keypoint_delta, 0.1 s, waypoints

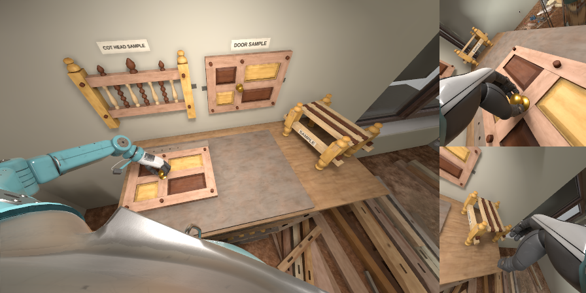R 549 286 209, 9 98 19, 41 -21 89, 58, tips 15 11 125, 21 84 126, 5 84 126. L -285 627 359, 0 100 2, -100 0 -5, 22, tips 17 -28 124, 24 -66 125, 6 -66 126. Base. Head 19 50. Camera 703, 0 77 64, 100 0 0

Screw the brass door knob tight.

R500500501498502496502500504t500500500i500501500m500500500 L501500501520500517479501477t499491498i499504499m500505499 E495500
